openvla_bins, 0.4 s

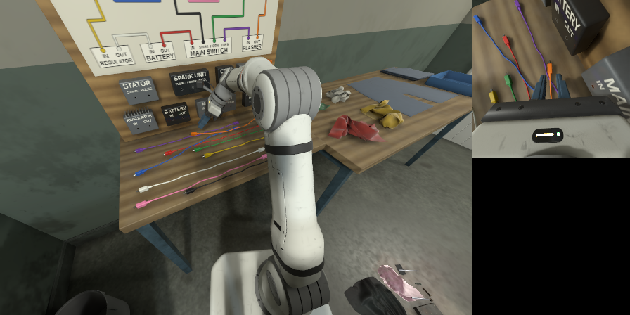R -154 -148 694, -61 61 50, -13 -70 70, 20. Base. Camera 1255, 0 -71 -70

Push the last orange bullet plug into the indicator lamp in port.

124 130 130 128 127 127 46 128 128 128
